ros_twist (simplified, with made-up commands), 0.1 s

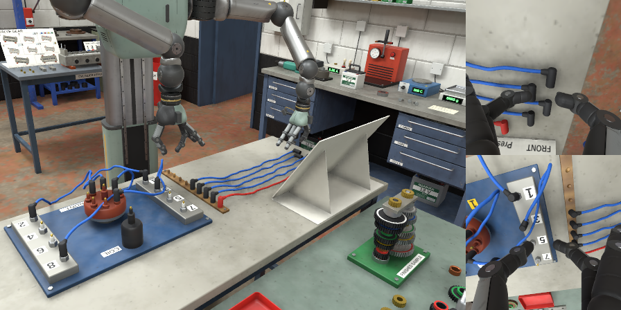R 441 -73 178, 2 -1 -100, 0 100 -1, 28, tips 0 -23 145, 23 97 134, 0 22 146, -23 99 132. L 369 553 54, 0 -1 -100, -15 99 -1, 30, tips 0 25 129, 23 -102 130, 0 -23 131, -23 -102 129. Base. Camera 1455 -568 672, -74 53 -41, 56 82 6

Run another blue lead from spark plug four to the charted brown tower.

right_twist: {linear: {x: -0.013, y: 0.132, z: -0.034}, angular: {x: 0.02, y: 0.08, z: 1.50}}
right_gripper: {position: 0.028}
right_thumb: {thumb_x: 0.000, thumb_y: 0.000, thumb_z: 0.000}
right_index: {index_x: 0.000, index_y: 0.025, index_z: -0.015}
right_middle: {middle_x: 0.000, middle_y: 0.000, middle_z: 0.000}
right_ring: {ring_x: 0.000, ring_y: 0.000, ring_z: 0.000}
left_twist: {linear: {x: -0.013, y: 0.049, z: -0.072}, angular: {x: 0.00, y: 0.00, z: 0.00}}
left_gripper: {position: 0.030}
left_thumb: {thumb_x: 0.000, thumb_y: 0.000, thumb_z: 0.000}
left_index: {index_x: 0.000, index_y: 0.000, index_z: 0.000}
left_middle: {middle_x: 0.000, middle_y: 0.000, middle_z: 0.000}
left_ring: {ring_x: 0.000, ring_y: 0.000, ring_z: 0.000}
cmd_vel: {linear: {x: 0.000, y: 0.000}, angular: {z: 0.00}}
